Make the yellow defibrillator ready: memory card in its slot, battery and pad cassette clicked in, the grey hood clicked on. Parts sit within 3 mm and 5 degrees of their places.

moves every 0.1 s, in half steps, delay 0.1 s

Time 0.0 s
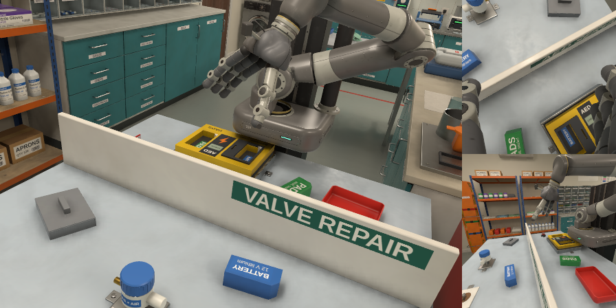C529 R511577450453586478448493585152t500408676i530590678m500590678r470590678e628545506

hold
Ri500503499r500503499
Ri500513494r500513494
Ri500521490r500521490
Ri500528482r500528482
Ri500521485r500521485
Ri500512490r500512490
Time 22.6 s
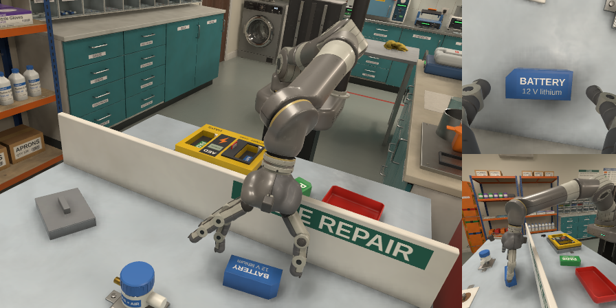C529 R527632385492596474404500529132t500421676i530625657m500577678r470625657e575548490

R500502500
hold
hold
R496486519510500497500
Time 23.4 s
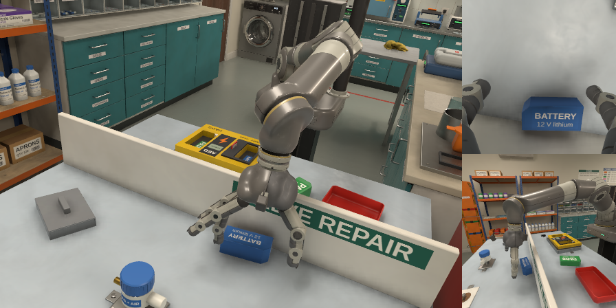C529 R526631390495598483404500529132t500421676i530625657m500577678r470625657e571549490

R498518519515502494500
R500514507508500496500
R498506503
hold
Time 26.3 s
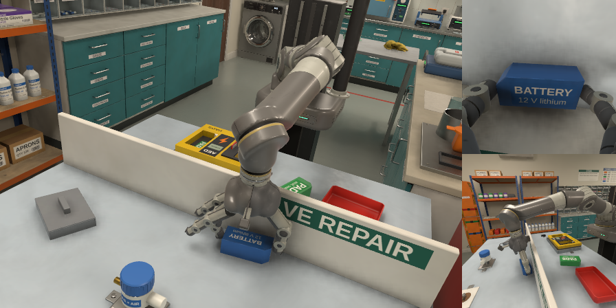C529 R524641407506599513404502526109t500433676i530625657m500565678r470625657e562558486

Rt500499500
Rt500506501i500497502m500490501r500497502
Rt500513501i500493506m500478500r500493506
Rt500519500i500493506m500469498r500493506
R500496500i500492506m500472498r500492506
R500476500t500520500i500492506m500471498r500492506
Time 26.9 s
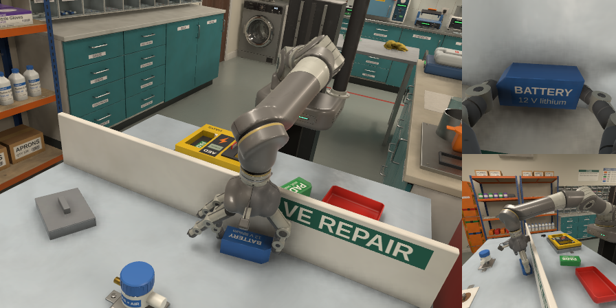C529 R524641407506599513404502526104t500435676i530619661m500562679r470619661e562558486

R497448500499500502500i500492506r500492506
R488418499494500501500i500492505r500492505
R480398497492500501500i500492505r500492505
R467386500489498502500i500492505r500492505e490448523
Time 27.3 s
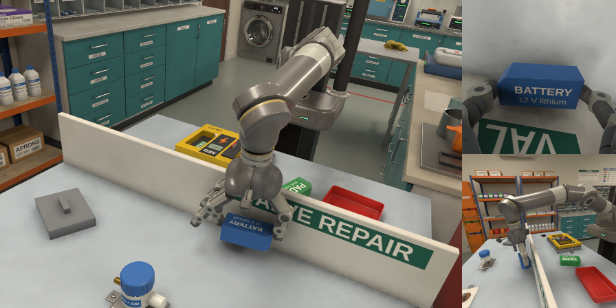C529 R522628407505599510403502526104t500435676i530609669m500562679r470609669e561553488

R463382502486494502500i500492505r500492505e492446524
R463382512487490500500i500492504r500492504
R466390529491482498500i500493504r500493504
R474408561501470498500
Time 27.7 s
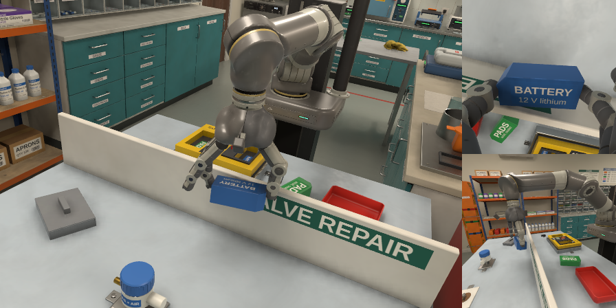C529 R514603408504600501402504520104t500435676i530599674m500562679r470600674e559541493

R491432588508460499500i500496502r500496502
R509466602512454501500
R517492608515452504500
R520510610514454505500
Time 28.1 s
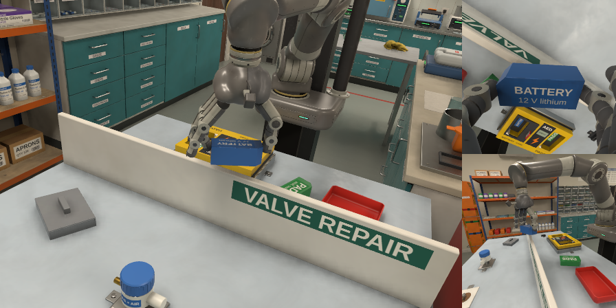C529 R513591428503600507401504489104t500435676i530595676m500562679r470595676e563524504

R523520612512454504500
R526526615509454504500e542434581
R526530615508454503500e533438590
R528536616506454502500e518440596
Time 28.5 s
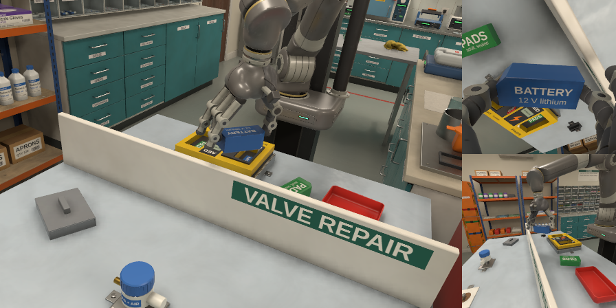C529 R516595449497599512408502460104t500435676i530595677m500562679r470595677e572508521

R526538615505454504500
R526542615503456502500
R528544613504456501500
R527546608503458500500
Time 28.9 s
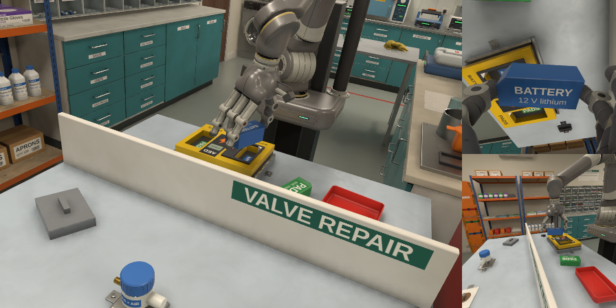C529 R522605478490599512431502428104t500435676i530595677m500562679r470595677e573495544

R524548598502462501500
R520550580502468501500
R514552558503476500500
R510546533503486500500
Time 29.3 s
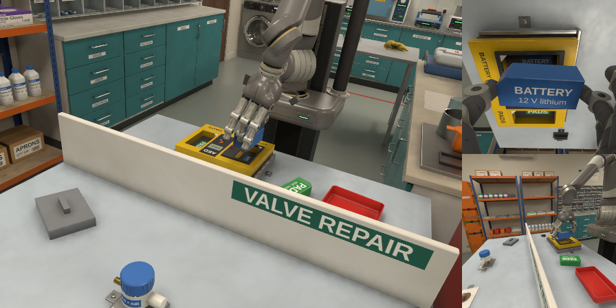C529 R526615496486599509451501413104t500435676i530595677m500562679r470595677e566489564

R505538514
R501522506
R499508502
hold
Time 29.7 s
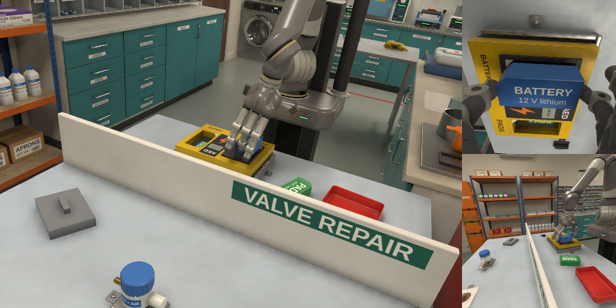C529 R528624500486599510456503410104t500435676i530595677m500562679r470595677e567490561

hold
hold
R499500502498500499500
R499504502495498496500
R499508502495498496500
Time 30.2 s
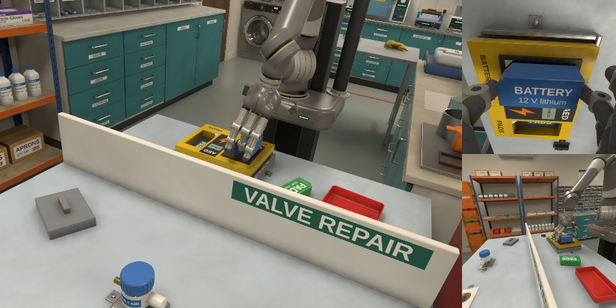C529 R527624500487599509457502410104t500435676i530595677m500562679r470595677e567490561

R499508502
R500508500
R500508500
R500508500
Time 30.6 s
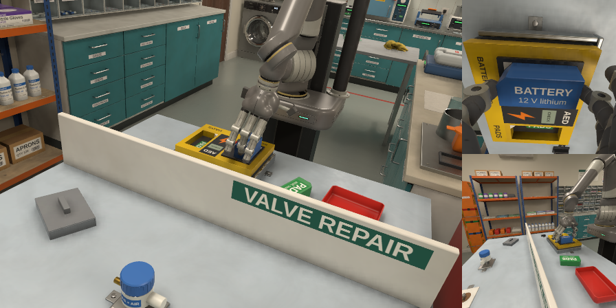C529 R527626501488599507457501410104t500435676i530595677m500562679r470595677e567490561

R500508500
R500508500
R500508500
R500506500
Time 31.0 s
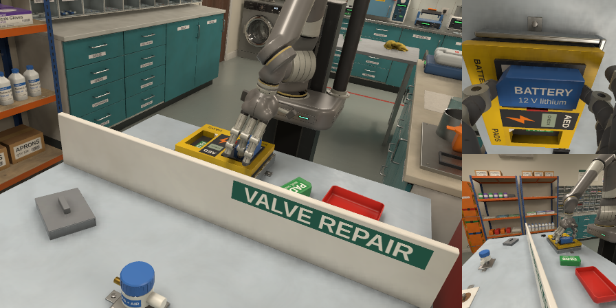C529 R527629500488599507457501410104t500435676i530595677m500562679r470595677e568490558

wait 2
Rt500517500m500474499
R500500500t500508500m500488500
Rt500499500m500501500
R500496500t500498500m500502500
R500478503
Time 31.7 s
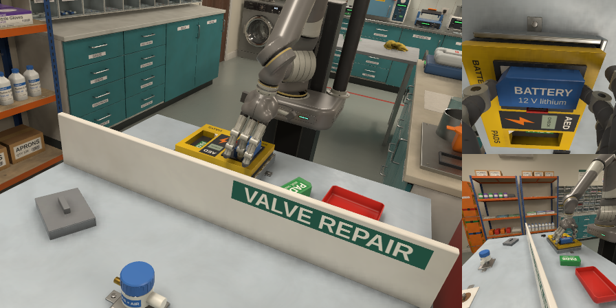C529 R527629501488599507457501410105t500434676i530595677m500563678r470595677e568491557

R502460507500500503500
R516466525507500510500
R528482543514500521500i500506497m500503500r500505497
R533494550515500526500t500499500i500517491m500505500r500517491
